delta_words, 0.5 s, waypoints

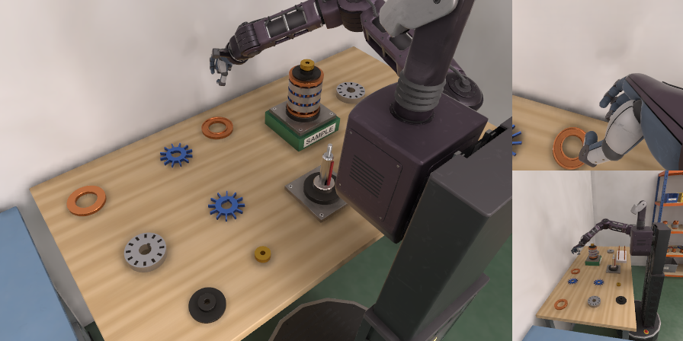R -117 676 1011, -30 95 -7, -38 -5 92, 24, tips 13 14 90, 13 64 92, 5 37 62, -9 34 55, -18 33 50. Base. Camera 891, 0 72 69, 100 0 0

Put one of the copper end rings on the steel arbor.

R right 1 down 209 cw 1 close 1t500500500i500500500m500500500r500500499l500500500 B500500500
